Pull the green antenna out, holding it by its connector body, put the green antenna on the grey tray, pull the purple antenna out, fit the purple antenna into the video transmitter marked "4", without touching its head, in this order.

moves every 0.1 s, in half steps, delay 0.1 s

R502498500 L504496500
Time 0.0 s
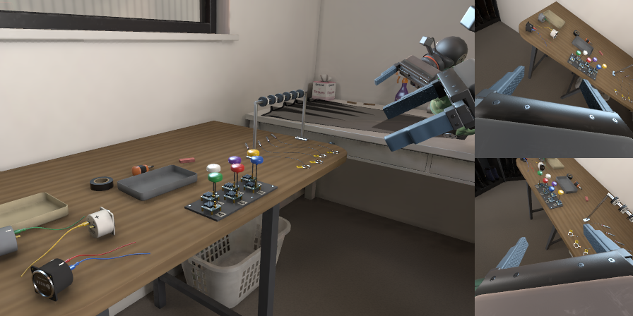C519 R610537518418553478454462580110e718579611 L550530375423554535532485594110e642582275

L504498502
R504498502e504500498 Le502494500
Re512496497 L502498502e508492501
R504498502e514492495 Le512492503
Re516492495 L504498500e516490503
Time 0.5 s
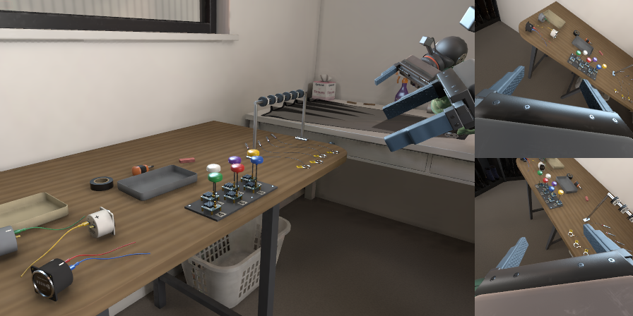C519 R610537518418554478454462580110e719579611 L550530375424554535532485594110e643581275

Re520490494 Le518488504
R502500500e522486494 Le520486504
Re522484494 Le522484504
Re521484492 Le522486504
Re519486492 Le518484504
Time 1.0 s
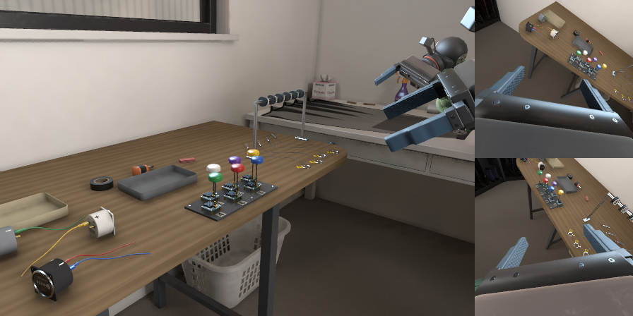C519 R610538518418554478454462580110e725575609 L551530375423554535532485594110e649579276

R502496500e515486493 L502496500e516484505
Re512490495 Le512486503
R502496502e510492495 Le508488501
R504496502e506496498 L504494502
L504494502
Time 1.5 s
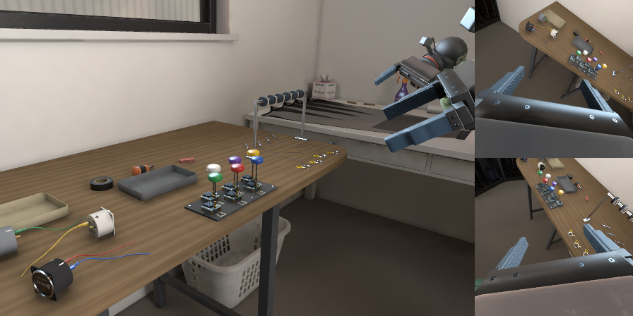C519 R609538518418554478454462580110e730571608 L550530375424554535532485594110e654576277

hold
hold
hold
L493506513498500500460
L480520528498500500460
L468534545498500498460
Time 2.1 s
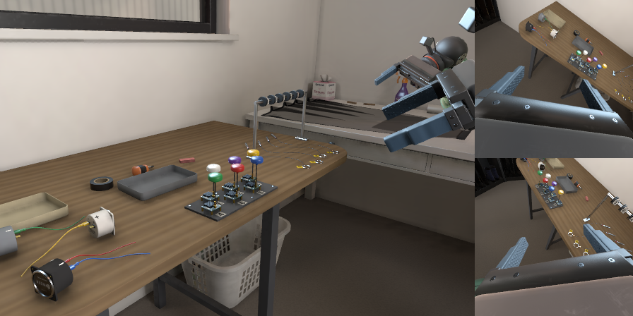C519 R610537518418554478454462580110e730571608 L550531376424555534532486594110e653575277

L459548560496502496460
L453552566494502497460e436450499
L451554566494502497460e430450506
L453554566496502496474e429448510
L453554568496502498500
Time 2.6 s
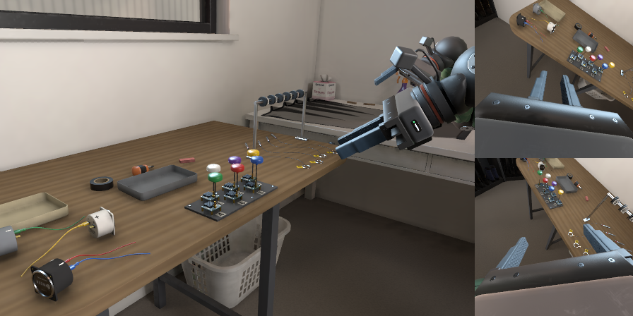C519 R609538518418554478454462580110e730571608 L538544391426558533532489594020e640565277

L457548560496502498500e427444516
L462540551496502498500e436470527
L464540551496500498500e443514545
L462544555496500496500e445550565
L457550562496502496500e446570581
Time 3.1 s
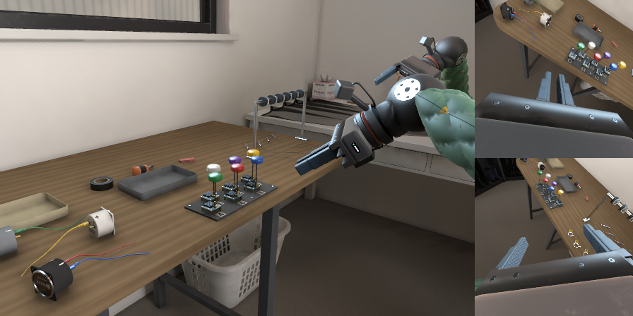C519 R610537518418554478454462580110e730570608 L526557406427561531533492594013e623556283

L453550566496502498500e448558579
L451554568496502498500
L451552568494502497500
L453554568494502497500
L453554566496502498500
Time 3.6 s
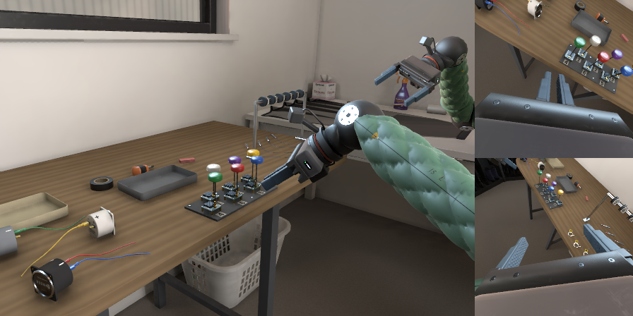C519 R610538518418554478454462580110e730570608 L512574425430565528534496594013e610571304

L451554566496502498500e468554593
L451552566496502496500e468550595
L457548560496500496500
L468536545496500498500
L480522530
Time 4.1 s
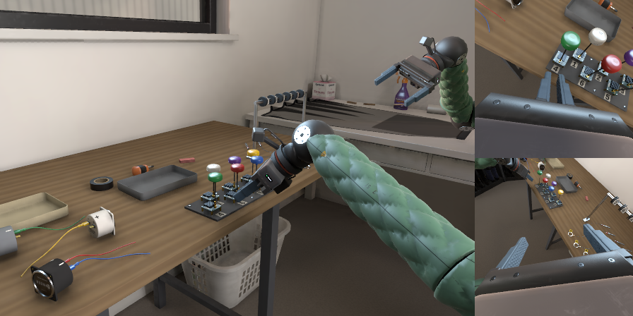C519 R609538518418554478454462580110e730571608 L498589443432569526535499594013e601582325

L491508513
L500500504
hold
hold
hold
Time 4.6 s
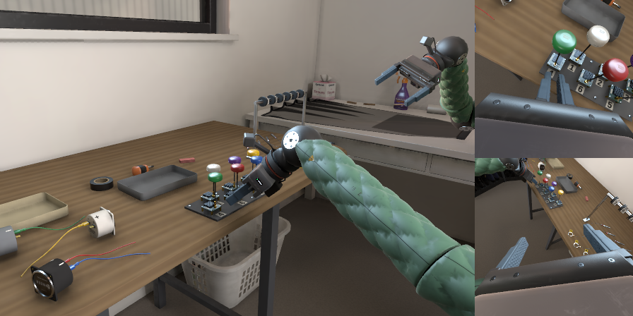C519 R610537518418554478454462580110e730570608 L495593447433569526536500593013e600584330

hold
L504494500
hold
L504494500
hold
hold
L502496500
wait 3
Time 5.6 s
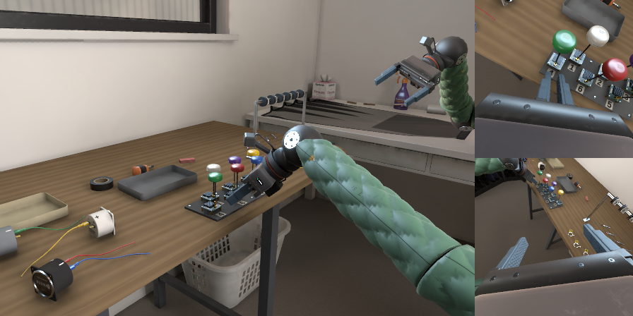C519 R610537518418554478454462580110e730571608 L495592447433569526535500593013e600584330

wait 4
L502496502
hold
hold
hold
L491502507
L475508512
L469512515
L469510513
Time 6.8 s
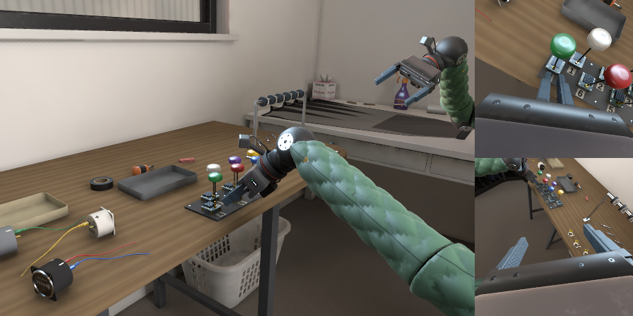C519 R610537518418554478454462580110e730571608 L492594448433569526536500593013e599584332

L475506510
L481502508e493508531
hold
L498496502
hold
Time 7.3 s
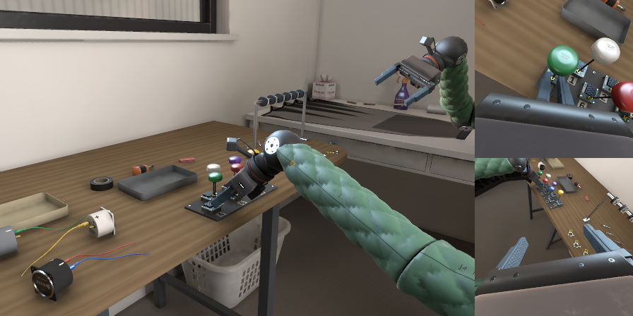C519 R610537518418554478454462580110e730570608 L486596450433569526535500593013e597585337

L502496500
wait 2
L502494500500500500487
hold
L502496500
hold
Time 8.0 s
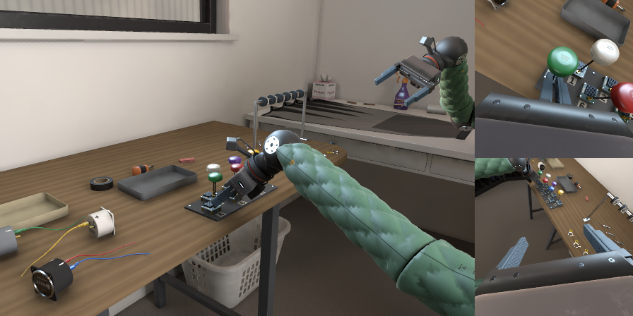C519 R610537518418554478454462580110e730570608 L486596450433569526535500594003e597585338

hold
hold
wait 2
L504492502
L504488502
L504480502
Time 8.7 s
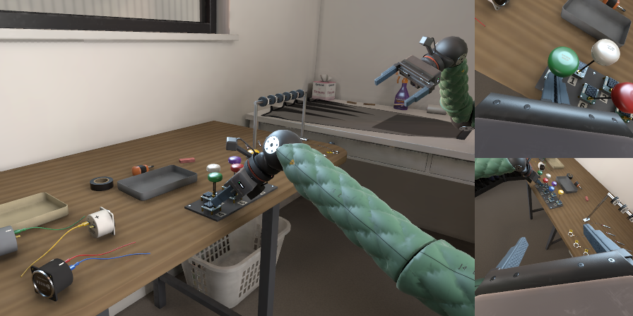C519 R609538518418554478454462580110e730570608 L486596450433569525535500594003e597585337

L504472502
L504466502
L504474502
hold
L500494500
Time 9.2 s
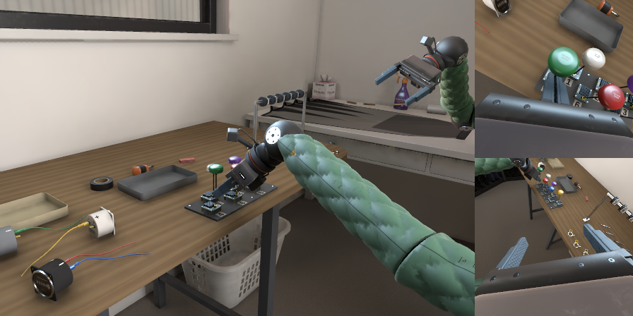C519 R610537518418553478454462580110e730570608 L486591451433569526536500593003e596583337

hold
hold
L504476500502498498500
L504454500505494494500
L504424502511492489500e480490526
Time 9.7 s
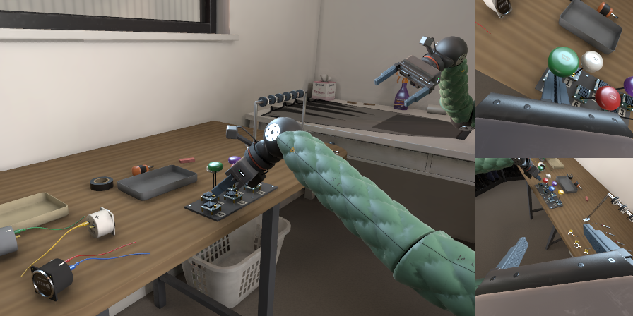C519 R610537518418554478454462580110e730570608 L486588450433570526534498594003e595583338

L502406504515488485500e473486536
L491402513520484478500e465484557
L476410526526480474500
L463434539530478469500
L452454548532476469500
